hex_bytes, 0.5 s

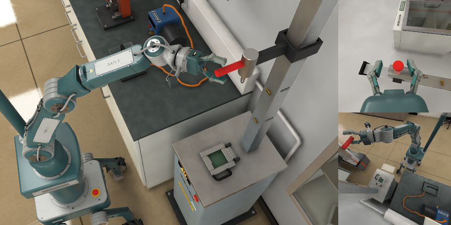R 140 710 538, 86 -17 -49, 9 98 -19, 53. Base. Camera 1439, 0 86 50, 100 0 0

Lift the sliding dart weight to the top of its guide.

7FD8355798008008003BA800800800
